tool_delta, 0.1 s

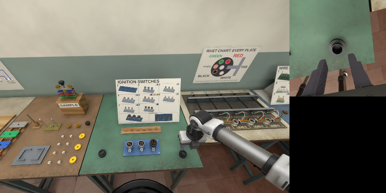R 214 593 281, 0 100 1, 100 0 5, 37. Base. Camera 683, 0 66 75, 100 0 0

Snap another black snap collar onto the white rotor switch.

R498507500500500500500 B500500500
